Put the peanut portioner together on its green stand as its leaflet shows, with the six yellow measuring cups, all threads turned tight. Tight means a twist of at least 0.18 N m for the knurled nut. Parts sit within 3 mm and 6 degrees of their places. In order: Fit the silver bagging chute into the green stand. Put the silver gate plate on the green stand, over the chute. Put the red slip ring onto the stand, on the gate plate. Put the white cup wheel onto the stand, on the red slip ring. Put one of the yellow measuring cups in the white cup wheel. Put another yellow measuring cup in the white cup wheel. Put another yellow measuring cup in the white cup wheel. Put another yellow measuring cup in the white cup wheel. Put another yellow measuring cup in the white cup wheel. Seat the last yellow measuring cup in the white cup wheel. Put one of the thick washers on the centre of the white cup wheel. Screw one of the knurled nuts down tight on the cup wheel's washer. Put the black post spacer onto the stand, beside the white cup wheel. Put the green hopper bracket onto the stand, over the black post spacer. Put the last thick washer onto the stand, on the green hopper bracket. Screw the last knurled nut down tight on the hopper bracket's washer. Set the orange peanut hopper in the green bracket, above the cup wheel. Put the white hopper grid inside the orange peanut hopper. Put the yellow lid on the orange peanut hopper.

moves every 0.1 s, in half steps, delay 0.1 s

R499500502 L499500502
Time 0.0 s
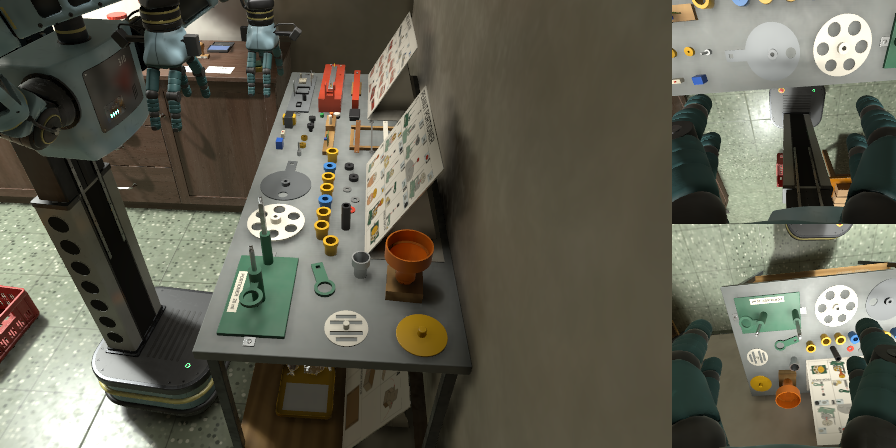C540 R430588436500600500515500599112t519434631i519566631m481566631r481434631e365552400 L456609517500600500485500401112t519566631i519434631m481434631r481566631e423567586

R505506497 L497498503500490500500
R520518489500498500500 L499498504500474500500
R542534478500494500500 L501496508500448500500
R563550470500492500500 L502494513500424500500
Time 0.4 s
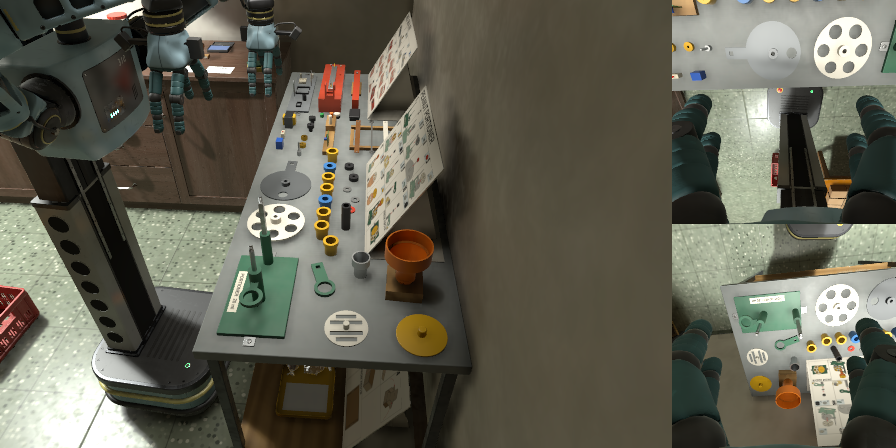C540 R431589436500600500515500599112t519434631i519566631m481566631r481434631e366552400 L456609517500600500490500401112t519566631i519434631m481434631r481566631e423567586

R575562462500490500500 L503494515500404500500
R579566460498490499500 L503492518500390500500e484480507
R571558463498490499500 L500492518500380500500
R557548470 L501490520500376500500
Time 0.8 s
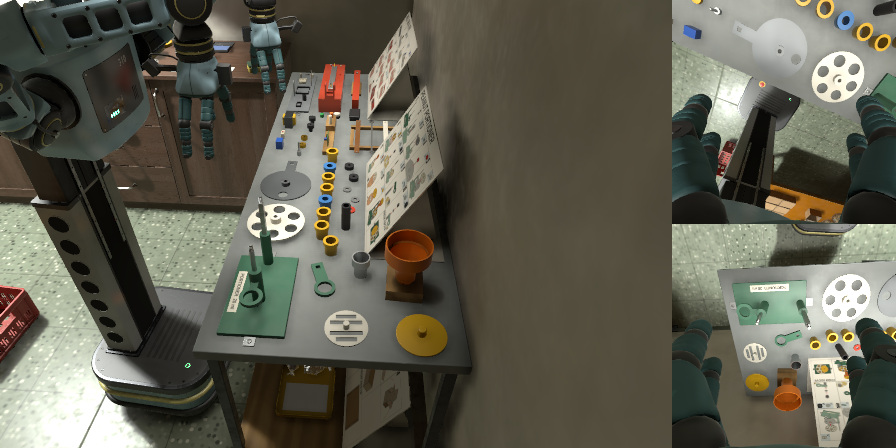C540 R444598429499600501509500600112t519434631i519566631m481566631r481434631e372554401 L457608520500600500543500410112t519566631i519434631m481434631r481566631e422565587

R537530482 L500490518500374500500
R519516490 L501492520500374500500
L501492520500376500500
L501492520500376500500e483476501
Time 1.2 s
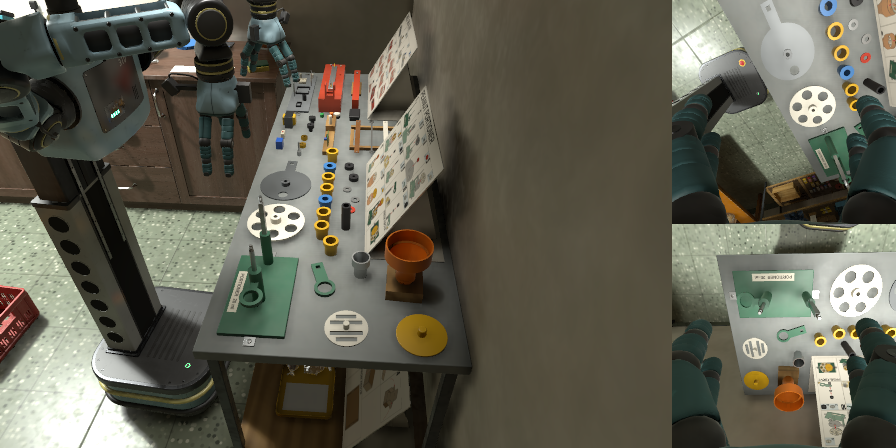C540 R450603426499600500507500600112t519434631i519566631m481566631r481434631e378556402 L457607522500600500590500457112t519566631i519434631m481434631r481566631e419562588

L503492518502376501500
L503490518502374501500
L503492518503374500500
L504490520501374498500
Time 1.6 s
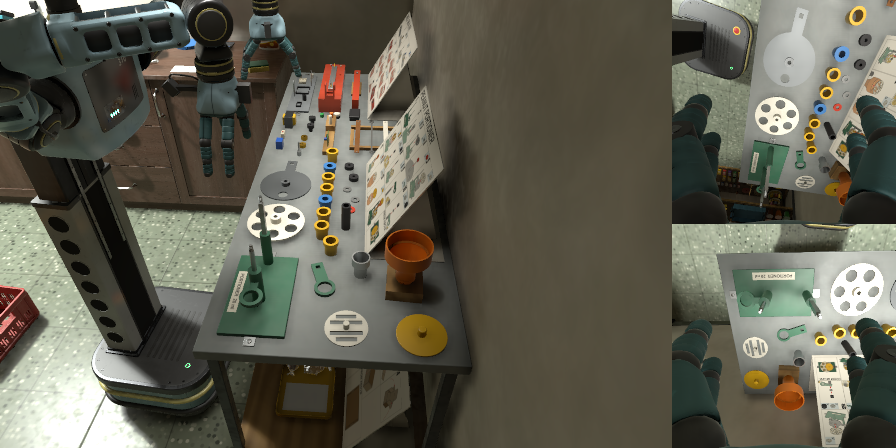C540 R450604426500600500507500600112t519434631i519566631m481566631r481434631e378556401 L458606525500600500597500524112t519566631i519434631m481434631r481566631e416559589

L504492520501374498500e479476497
L501492520500376500500
L501492520500380500500
L501492517500388500500
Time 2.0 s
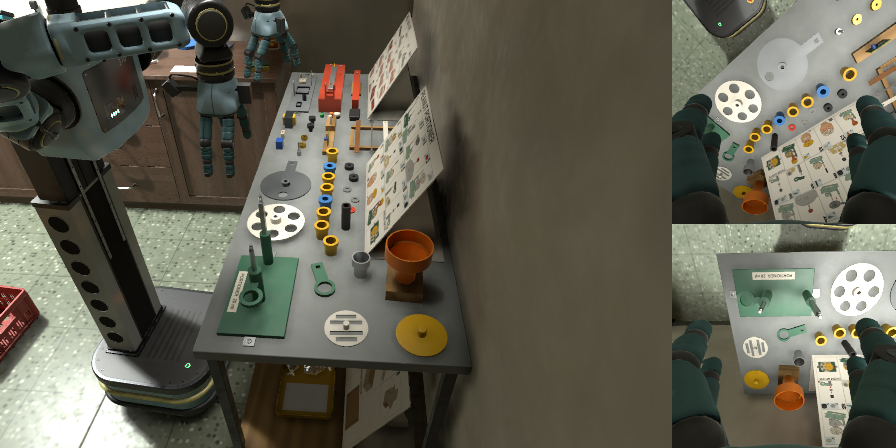C540 R450604426500600500507500600112t519434631i519566631m481566631r481434631e378556401 L459605528500600500560500580112t519566631i519434631m481434631r481566631e413555589

L501492514500406500500
L501494511500428500500
L501496508500452500500
hold
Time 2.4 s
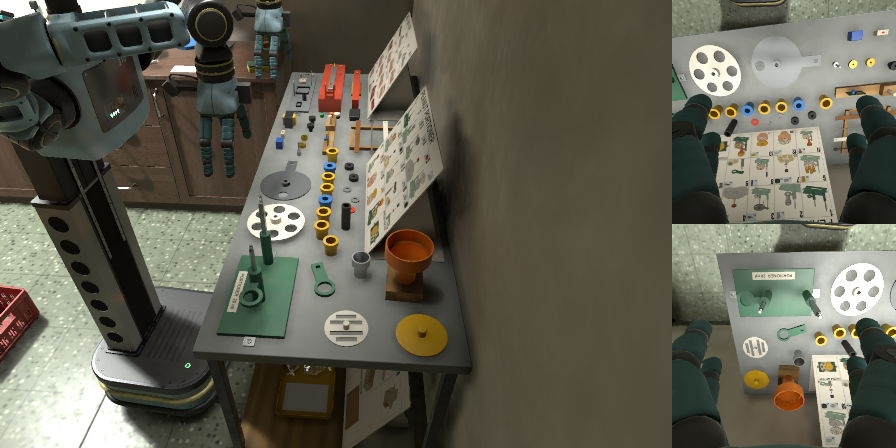C540 R450604426500600500507500600112t519434631i519566631m481566631r481434631e378556401 L459604530500600500514500599112t519566631i519434631m481434631r481566631e410552589

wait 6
L496498502
R496498502
L495498503
hold
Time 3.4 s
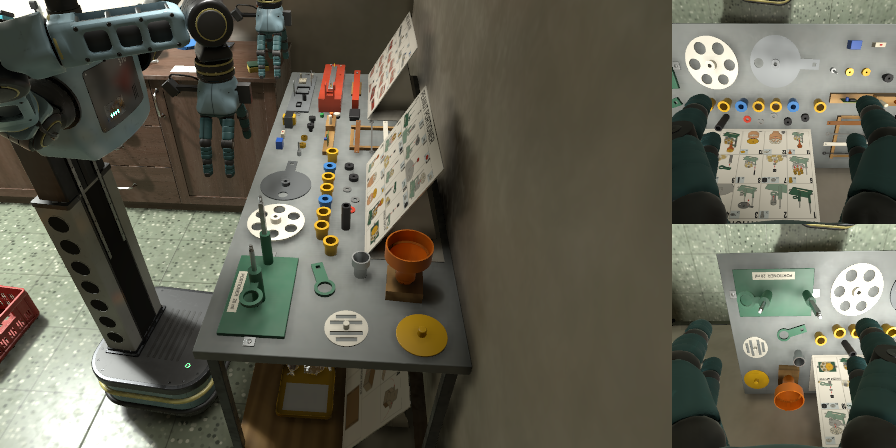C540 R450604426500600500507500600112t519434631i519566631m481566631r481434631e378556401 L459604531500600500507500600112t519566631i519434631m481434631r481566631e409552589

hold
hold
L497500500
B501497501
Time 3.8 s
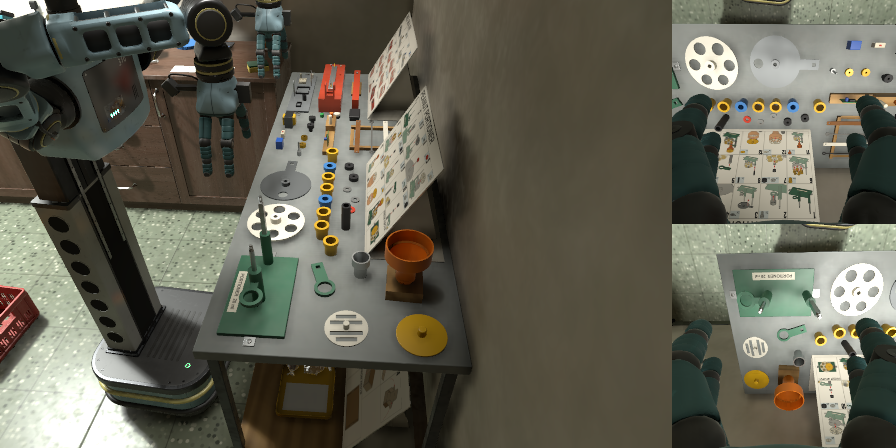C540 R450603426500600500507500600112t519434631i519566631m481566631r481434631e377556401 L459603531500600500507500600112t519566631i519434631m481434631r481566631e409552589

B505488502
B511477504
B517466507
B521457509
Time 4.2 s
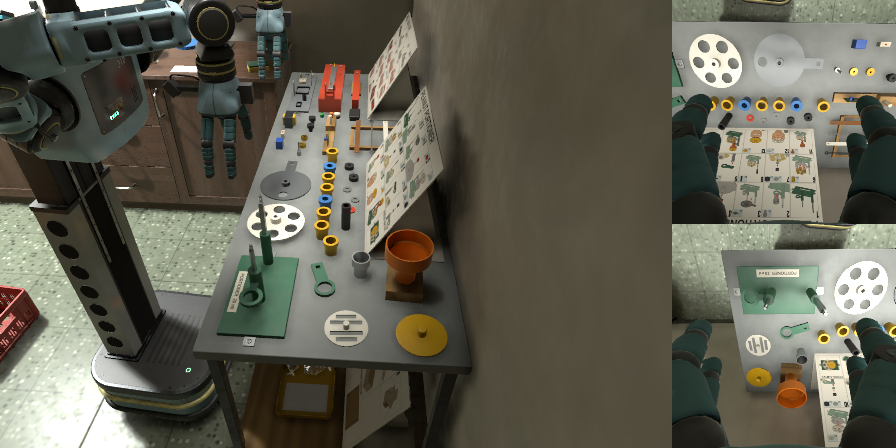C540 R452603422500600499506501600112t519434631i519566631m481566631r481434631e380556397 L460604527500600499506501600112t519566631i519434631m481434631r481566631e410552584

B524449510
B526444511
B528441512
B528441512
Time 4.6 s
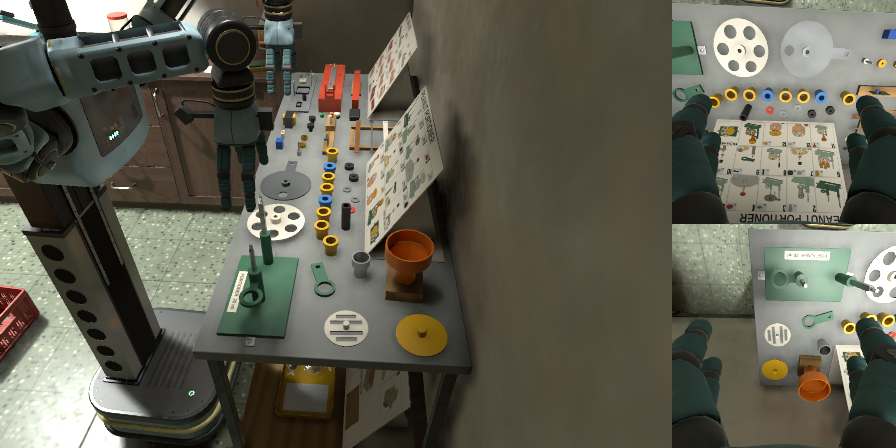C540 R463604400500600500503500600112t519434631i519566631m481566631r481434631e390556376 L468604505500600500503500600112t519566631i519434631m481434631r481566631e415552564

B527444511
B524449510
B521456509
B516465507
